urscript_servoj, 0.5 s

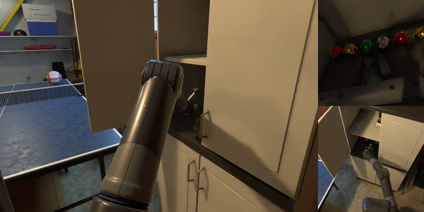R joints -37 46 10 75 -96 40 109, 752 492 996, 90 7 -42, 7 -100 -1, 36. Camera 34 -214 1362, 50 80 -32, 85 -53 -2
servoj([-0.6528, 0.8071, 0.1803, 1.3151, -1.6697, 0.6947, 1.9109])
rq_move(171)

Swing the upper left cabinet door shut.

servoj([-0.6800, 0.7402, 0.1771, 1.4232, -1.6926, 0.7216, 1.9762])
